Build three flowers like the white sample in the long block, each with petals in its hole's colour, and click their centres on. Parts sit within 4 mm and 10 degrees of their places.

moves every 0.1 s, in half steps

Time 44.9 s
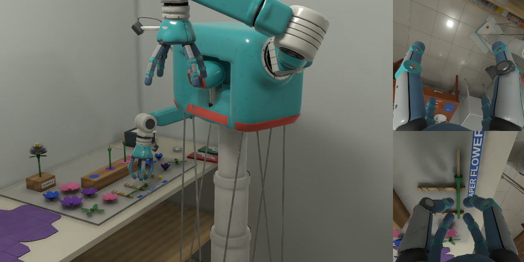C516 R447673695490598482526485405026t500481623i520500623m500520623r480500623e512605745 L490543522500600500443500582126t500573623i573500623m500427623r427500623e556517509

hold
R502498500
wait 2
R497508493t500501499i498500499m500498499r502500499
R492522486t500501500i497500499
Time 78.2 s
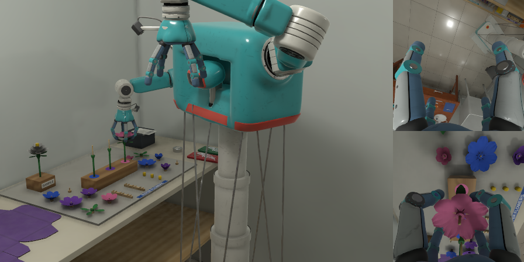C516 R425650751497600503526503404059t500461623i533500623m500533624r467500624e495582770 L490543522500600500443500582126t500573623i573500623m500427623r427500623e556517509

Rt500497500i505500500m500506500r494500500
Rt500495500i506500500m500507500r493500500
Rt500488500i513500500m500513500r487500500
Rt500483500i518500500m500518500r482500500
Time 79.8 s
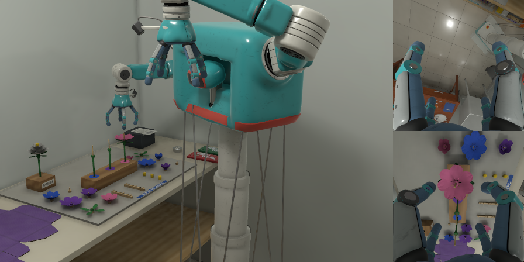C516 R424632740497600502529503404096t500445623i554500623m500554623r445500623e491577773 L490543522500600500443500582126t500573623i573500623m500427623r427500623e556517509

R482508393498490500500
R482516393500490498500
R485524396500490498500
R485530398498490500500
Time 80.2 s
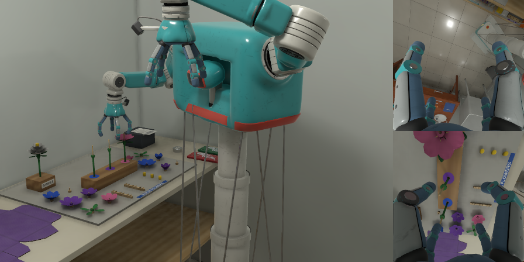C516 R420637717498600503537503407096t500445623i554500623m500554623r445500623e476585767 L490543522500600500443500582126t500573623i573500623m500427623r427500623e556517509

R485536400498492500500e442554446
R486542402498492498500e448556436
R486546402498490498500e453552433
R486546404498490500500
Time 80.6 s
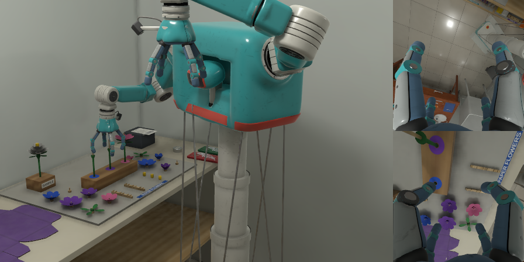C516 R417646695499600502543502410096t500445623i554500623m500554623r445500623e464596754 L490543522500600500443500582126t500573623i573500623m500427623r427500623e556517509

R486546406498492500500
R486546406498492500500
R486546404498490500500
R486546404498490500500
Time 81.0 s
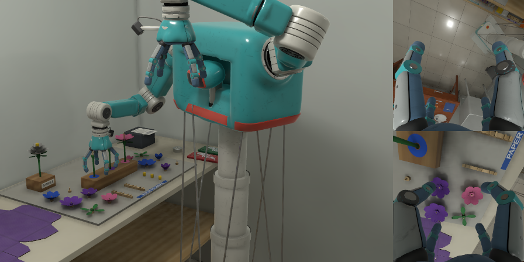C516 R414657674499600501550501413096t500445623i554500623m500554623r445500623e455605737 L490543522500600500443500582126t500573623i573500623m500427623r427500623e556517509

R486546404498490498500
R486546406498490498500
R487542411498492500500
R489538421500492500500e487514423
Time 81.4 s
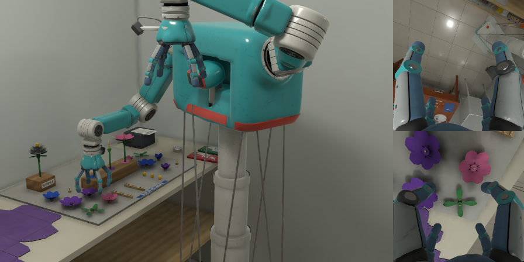C516 R411667653500600500556500417096t500445623i554500623m500554623r445500623e448609718 L490543522500600500443500582126t500573623i573500623m500427623r427500623e556517509

R494526442500494500500
R496514465
R498506486498498502500
R500500498
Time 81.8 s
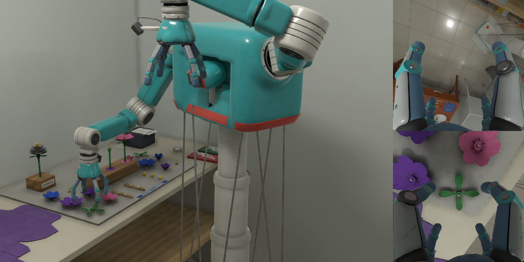C516 R410671646500600500558500418096t500445623i554500623m500554623r445500623e447610709 L490543522500600500443500582126t500573623i573500623m500427623r427500623e556517509

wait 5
R502496502
hold
hold
hold
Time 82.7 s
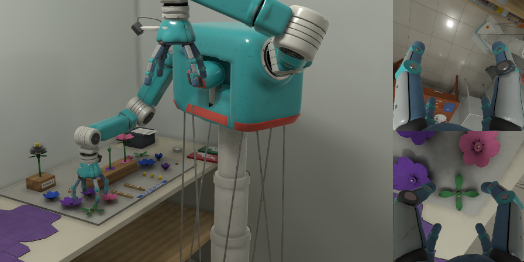C516 R410670647500600500558500418096t500445623i554500623m500554623r445500623e447610710 L490543522500600500443500582126t500573623i573500623m500427623r427500623e556517509

R502506502t500510500i492500500m500491500r509500500
R501516504t500514500i489500500m500488500r512500500
R503530505i489500500m500488500r512500500
R503540505i488500500m500488500r512500500
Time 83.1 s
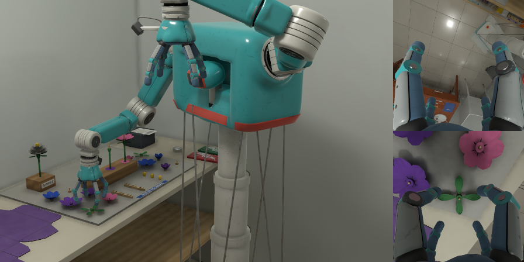C516 R410674647500600500558500418074t500457623i545500623m500545623r455500623e448610709 L490543522500600500443500582126t500573623i573500623m500427623r427500623e556517509

R502540502i488500500m500488500r512500500
R502534500t500506500i488500500m500488500r512500500
R502524500t500512500i488500500m500488500r512500500
R502516502t500512500i487500500m500488500r512500500
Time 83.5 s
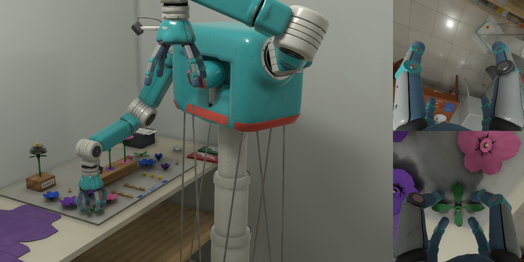C516 R410683647500600500558500418054t500464623i532500623m500531623r468500623e449611707 L490543522500600500443500582126t500573623i573500623m500427623r427500623e556517509

Rt500513500i488500500m500488500r512500500
R500500500t500511500i494500500m500495500r505500500
Rt500506500i495500500m500495500r505500500
Rt500502499i496500499m500497499r503500499
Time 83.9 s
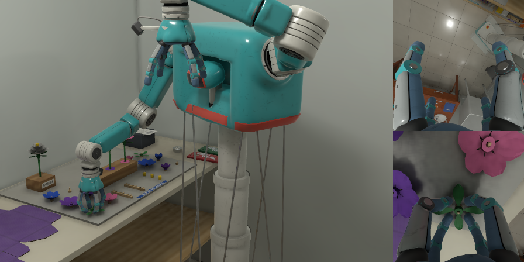C516 R410684648500600500558500418031t500478623i522500624m500522623r478500623e449611707 L490543522500600500443500582126t500573623i573500623m500427623r427500623e556517509

Rt500504500i496500500m500496500r504500500
Rt500505500i494500500m500495500r505500500
R502498498i495500500
Rt500505500i494500500m500495500r505500500
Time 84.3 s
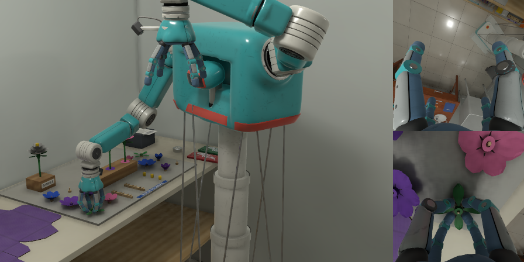C516 R410684647500600500558500418021t500483623i516500624m500517623r482500623e449611707 L490543522500600500443500582126t500573623i573500623m500427623r427500623e556517509

Rt500505500m500495500r505500500
R500496500t500502499i497500499m500497499r503500499
R500494500t500504498i493500497m500494497r506500497
R500486500t500502500i497500499m500497499r503500499
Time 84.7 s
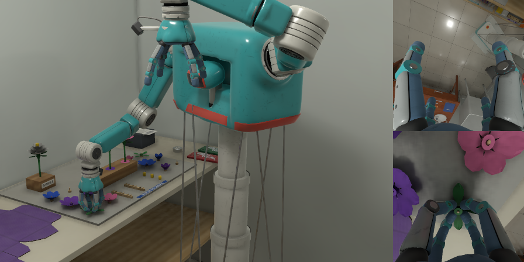C516 R410684647500600500558500418013t500487622i512500623m500513622r487500622e449611706 L490543522500600500443500582126t500573623i573500623m500427623r427500623e556517509

R502474502t500504499i494500498m500495498r505500498
R502460502t500503499
R501448506500502500500
R500436526500506500500
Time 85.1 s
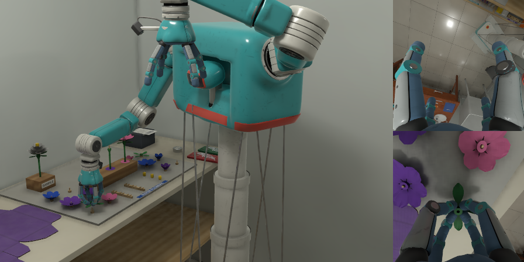C516 R410676648500600500557500418011t500488623i511500623m500512622r488500622e448611709 L490543522500600500443500582126t500573623i573500623m500427623r427500623e556517509

R498424548500510500500
R497422566500512500500
R498422573500514498500
R499424575500516498500e512484561
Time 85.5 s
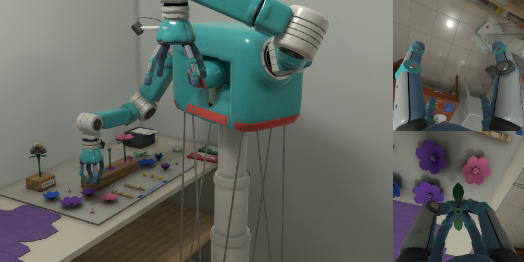C516 R409660661500600500550500413011t500488623i511500623m500512622r488500622e448607723 L490543522500600500443500582126t500573623i573500623m500427623r427500623e556517509

R497424575500516500500e512484559
R497424575500514500500e506476560
R497424577500514500500e492454572
R496430581500516500500e483430588
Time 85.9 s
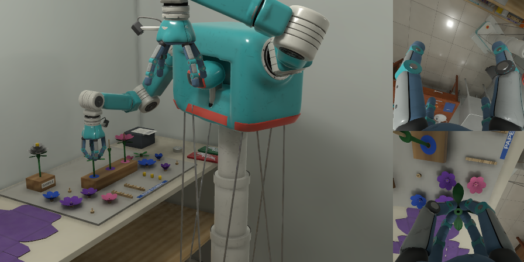C516 R408643678500600500539500408011t500488623i511500623m500512622r488500622e449601737 L490543522500600500443500582126t500573623i573500623m500427623r427500623e556517509

R496440584500516500500e486416593
R496456584500514500500e507430578
R496470581500512500500e526454561
R499484563500508500500
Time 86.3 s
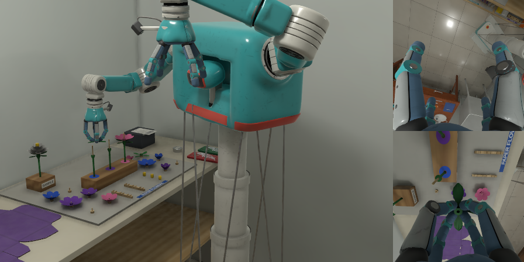C516 R407634696500600500529500404011t500488623i511500623m500512622r488500622e450586755 L490543522500600500443500582126t500573623i573500623m500427623r427500623e556517509

R500494538500506500500
R499498518
hold
hold
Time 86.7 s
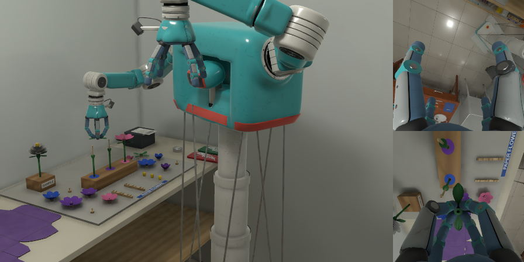C516 R407633701500600500526500403011t500488623i511500623m500512622r488500622e453584758 L490543522500600500443500582126t500573623i573500623m500427623r427500623e556517509

hold
R495502505
R488510512
R476520520
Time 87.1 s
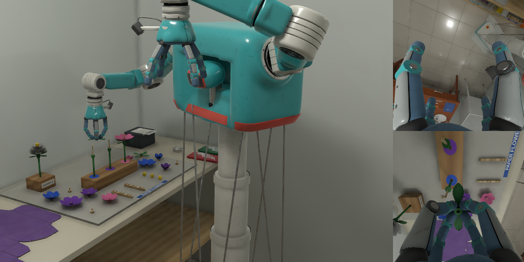C516 R405635703500600500526500403011t500488623i511500623m500512622r488500622e453584758 L490543522500600500443500582126t500573623i573500623m500427623r427500623e556517509

R471526526
R476528522
R485526514
R495522505
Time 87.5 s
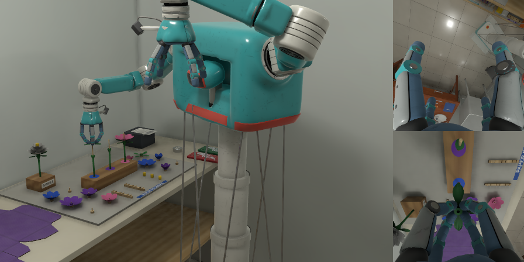C516 R400642707500600500526500403011t500488623i511500623m500512622r488500622e453585758 L490543522500600500443500582126t500573623i573500623m500427623r427500623e556517509

R500516502
R500512500
R502510500
hold
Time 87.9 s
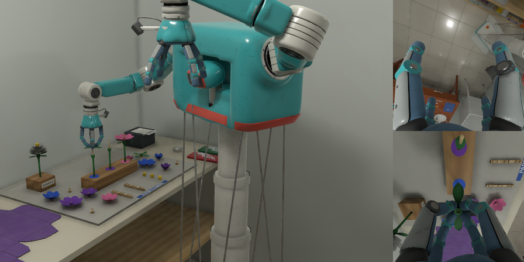C516 R400645707500600500526500403011t500488623i511500623m500512622r488500622e453586757 L490543522500600500443500582126t500573623i573500623m500427623r427500623e556517509

hold
hold
R500506502
R500516500
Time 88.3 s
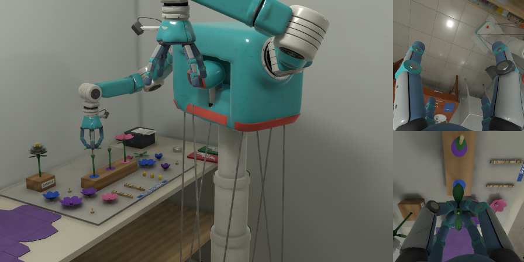C516 R400646707500600500526500403011t500488623i511500623m500512622r488500622e453586757 L490543522500600500443500582126t500573623i573500623m500427623r427500623e556517509

R502524500
R502526500
R502524500t500503498m500497498
R502518500
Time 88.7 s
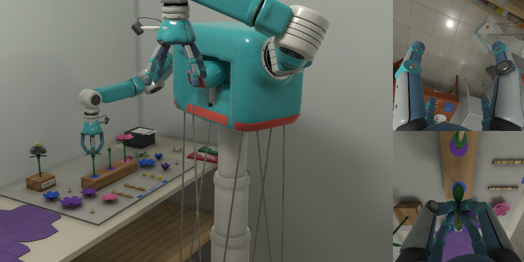C516 R400652707500600500526500403011t500488622i511500623m500512622r488500622e454589756 L490543522500600500443500582126t500573623i573500623m500427623r427500623e556517509

R502510500
hold
hold
hold
Rt500501500i497500499m500498500r502500500
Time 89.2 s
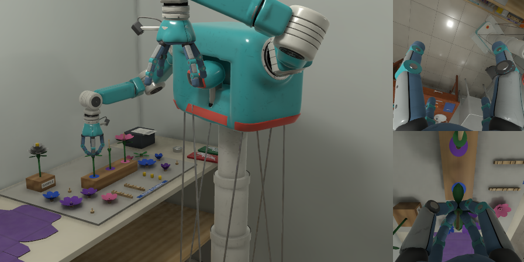C516 R401653707500600500526500403011t500488622i511500623m500512622r488500622e454589755 L490543522500600500443500582126t500573623i573500623m500427623r427500623e556517509

Rt500500501i499500500m500499500r501500500
Rt500498500i502500500m500501500r499500500
Rt500497499i503500499m500503499r497500499
Rt500496499i504500499m500504499r496500499
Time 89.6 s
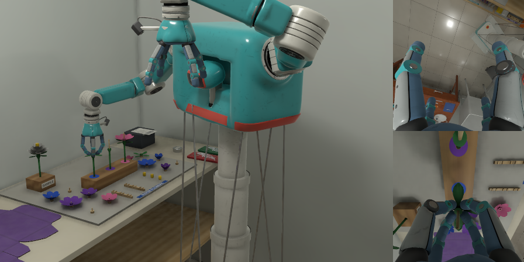C516 R401653707500600500526500403015t500486622i513500623m500514622r486500622e454589755 L490543522500600500443500582126t500573623i573500623m500427623r427500623e556517509

Rt500496500i507500500m500505500r495500500
Rt500496501
Rm500503501r497500501
R500490500m500502501
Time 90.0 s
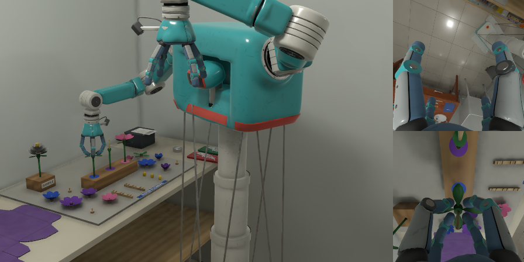C516 R401653707500600500526500403024t500481623i519500623m500518622r482500623e454589755 L490543522500600500443500582126t500573623i573500623m500427623r427500623e556517509

R500478500t500499500m500502501
R502464500r499500500
R502448500e495486507
R502438500e492482509
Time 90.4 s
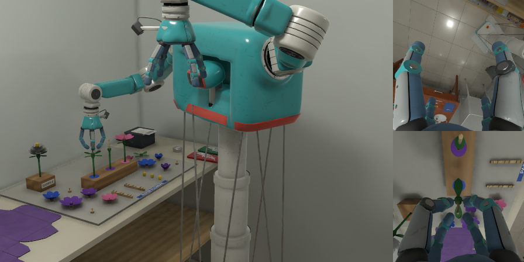C516 R401644706500600500526500403026t500481623i520500623m500519623r481500623e454587757 L490543522500600500443500582126t500573623i573500623m500427623r427500623e556517509

R504432503500498500500e492478513
R515438519500494500500
R537452545500486500500
R556468566500478500500
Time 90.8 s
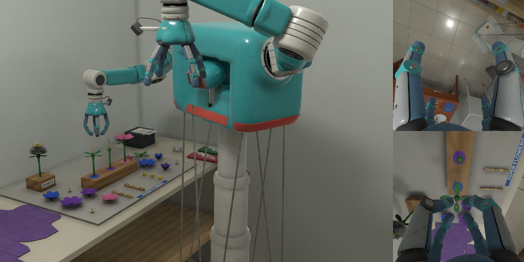C516 R406632713500600500533500406026t500481623i520500623m500519623r481500623e456580763 L490543522500600500443500582126t500573623i573500623m500427623r427500623e556517509

R564484576502474500500
R567496580502472500500
R567498580500472498500e592460542
R567498580500472498500e596462533
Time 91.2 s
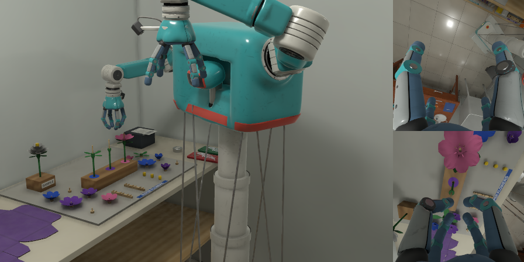C516 R420631731500600500552500415026t500481623i520500623m500519623r481500623e475570775 L490543522500600500443500582126t500573623i573500623m500427623r427500623e556517509

R567498580502472500500e595458526
R567500580502472500500e596462518
R567500582502472498500e605486504
R565508582502472498500e608520484
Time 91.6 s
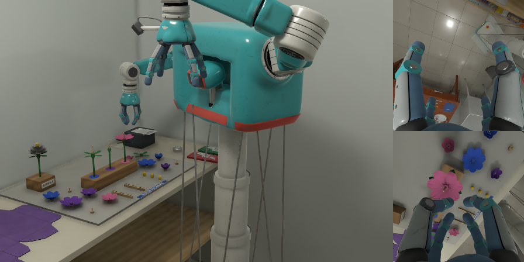C516 R435632748500600500569500427026t500481623i520500623m500519623r481500623e497563778 L490543522500600500443500582126t500573623i573500623m500427623r427500623e556517509

R564526578502468498500e604538471
R556548566502466500500e578536469
R542570552502464500500e544522479
R527588533502466498500e515522486
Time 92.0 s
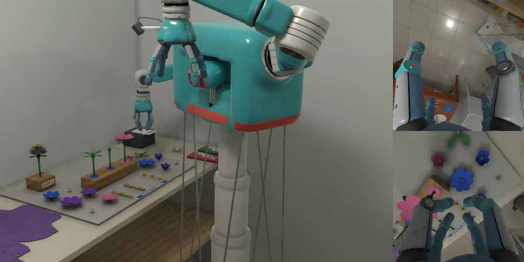C516 R446645761500600500585500447026t500481623i520500623m500519623r481500623e514570773 L490543522500600500443500582126t500573623i573500623m500427623r427500623e556517509

R513596518500470498500e494532487
R505596509500472500500e484538487
R503590505502474500500e482538487
R504570503502480500500e484532487
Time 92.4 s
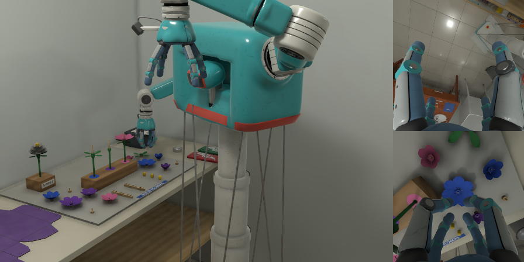C516 R447665763500600500594500465026t500481623i520500623m500519623r481500623e511577770 L490543522500600500443500582126t500573623i573500623m500427623r427500623e556517509

R502546502500488500500e490522490
R502524500500494500500
R500508500
hold
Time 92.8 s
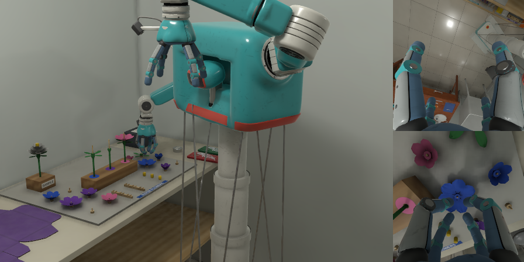C516 R447670763500600500595500469026t500481623i520500623m500519623r481500623e510580768 L490543522500600500443500582126t500573623i573500623m500427623r427500623e556517509

hold
hold
Rt500491500i508500500m500509500r491500500
Rt500483500i517500500m500517500r483500500
Rt500476500i524500500m500524500r476500500
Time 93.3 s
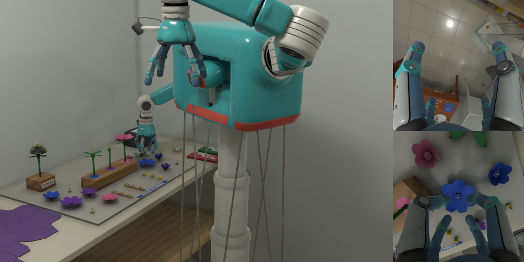C516 R447670763500600500595500469047t500469623i530500624m500529623r470500623e510580768 L490543522500600500443500582126t500573623i573500623m500427623r427500623e556517509

Rt500474500i527500500m500527500r473500500
Rt500480500i521500500m500521500r479500500
hold
Ri506500499
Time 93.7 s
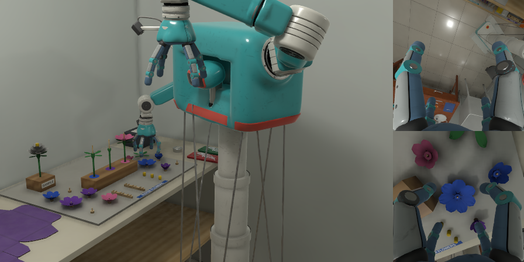C516 R447670763500600500595500469094t500446623i553500624m500553624r447500623e510580768 L490543522500600500443500582126t500573623i573500623m500427623r427500623e556517509

Rt500499500
hold
Rr499500500
R500504498
R500512498
R501526496
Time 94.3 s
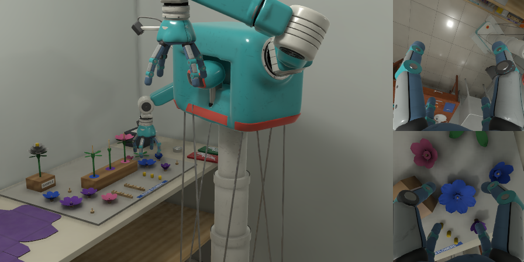C516 R447672763500600500595500469095t500446623i554500623m500554623r446500623e509581768 L490543522500600500443500582126t500573623i573500623m500427623r427500623e556517509

R499540496
R499546496
R500544498
R502536500
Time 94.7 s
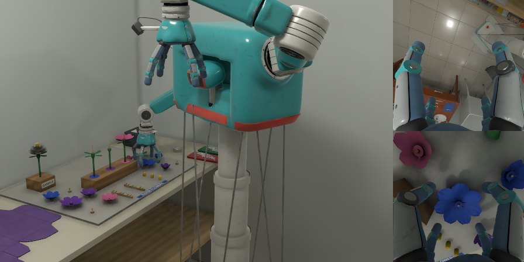C516 R447681762500600500595500469095t500446623i554500623m500554623r446500623e506586765 L490543522500600500443500582126t500573623i573500623m500427623r427500623e556517509

R502526500
R500514500e498514489
R500504500
hold
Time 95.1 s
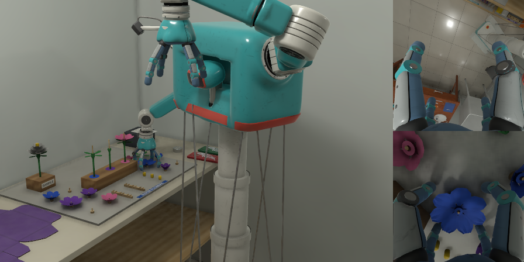C516 R447685762500600500595500469095t500446623i554500623m500554623r446500623e506589763 L490543522500600500443500582126t500573623i573500623m500427623r427500623e556517509

hold
hold
R499498504t500509500i491500500m500493500r508500500
Rt500512500i488500500m500489500r512500500
Rt500511500i488500500m500489500r512500500
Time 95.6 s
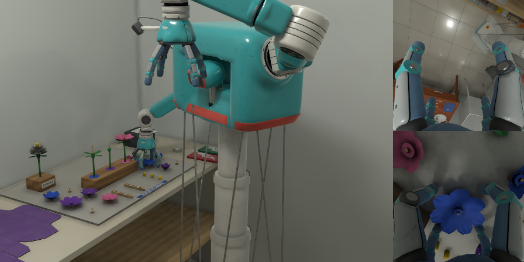C516 R447685762500600500595500469083t500453623i548500623m500549624r451500623e506589764 L490543522500600500443500582126t500573623i573500623m500427623r427500623e556517509

Rt500506500i495500500m500490500r510500500
Rt500503500i495500500m500495500r505500500
Rt500492500i498500500m500499500r501500500
Rt500495499i494500499m500496499r504500499
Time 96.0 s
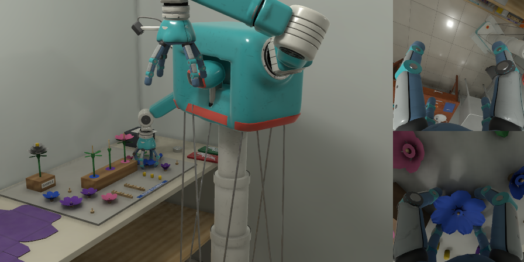C516 R446685762500600500595500469072t500456624i541500623m500541624r460500623e505589764 L490543522500600500443500582126t500573623i573500623m500427623r427500623e556517509

Rt500502499i491500499m500492499r508500499
Rr507500499
R500496502t500503500i501500500m500501500r499500500
R500486502t500505501i504500501
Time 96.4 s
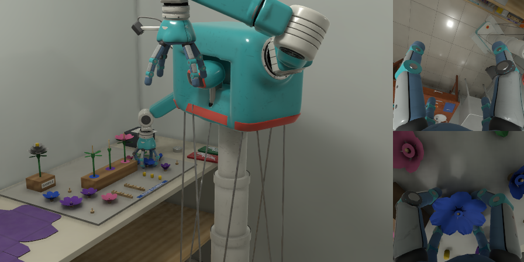C516 R446685762500600500595500469065t500457623i535500622m500535623r465500622e505589764 L490543522500600500443500582126t500573623i573500623m500427623r427500623e556517509

R502474500
R507462495t500501500i501500500m500501500r499500500
R514452490500502500500t500502499i493500499m500493499r507500499
R518430489500508500500t500502499i495500499m500495499r505500499e534466514
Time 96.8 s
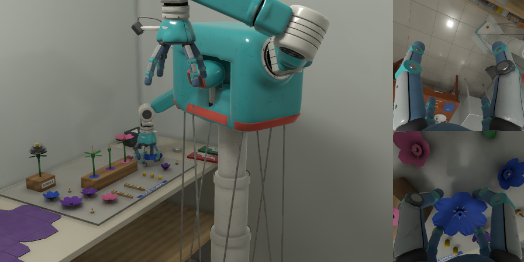C516 R448678762500600500595500469064t500460623i537500623m500537623r463500623e509584766 L490543522500600500443500582126t500573623i573500623m500427623r427500623e556517509

R516410489500514500500r504500500e540458515
R514400490498518500500i501500500m500500501r499500500e536454514
R507396493498522500500m500501501r498500501
R502396490500526500500i502500501m500502501r497500501e525462510
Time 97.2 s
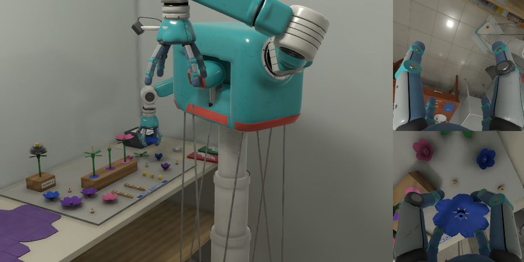C516 R451657760500600500590500456060t500462623i534500622m500535623r466500622e517574769 L490543522500600500443500582126t500573623i573500623m500427623r427500623e556517509

R495398483500528500500i502500501e526496492 L500498500
R481408468498530500500m500502500e508538477
R464422451498534500500t500499501i501500500r499500500e476546486
R446448438498532500500i501500500r499500500e440546496
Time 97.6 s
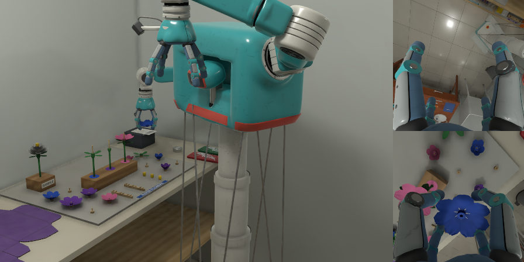C516 R447637753500600500577500437061t500462623i536500623m500536623r464500623e517578767 L490543522500600500443500582126t500573623i573500623m500427623r427500623e556517509

R431472429500530500500e414538506
R428488423500528500500r499500500
R428496423498526502500e397532497
R426498422498524502500e390512502
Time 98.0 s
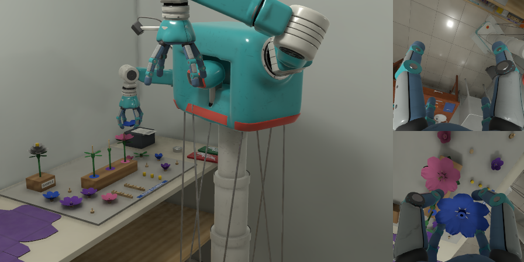C516 R431633737500600500562500422063t500461623i537500623m500537623r463500623e497586767 L490543522500600500443500582126t500573623i573500623m500427623r427500623e556517509

R426498422498524500500i501500500e384500501
R428498423498526500500e386500489
R428498423498526502500e390500479
R428498423500526502500e396504468
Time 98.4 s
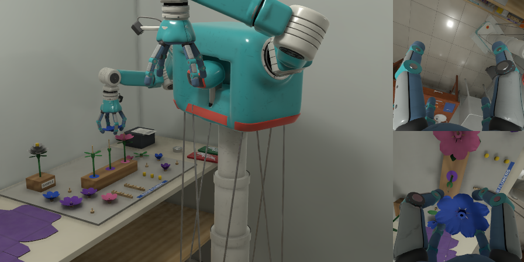C516 R415633720500600500547500412063t500461623i537500623m500537623r463500623e472586765 L490543522500600500443500582126t500573623i573500623m500427623r427500623e556517509

R430498425500526500500e399502460
R435498430498524500500m500501500e413506453
R442498437498520502500e431514450
R459498454498514502500e450504463
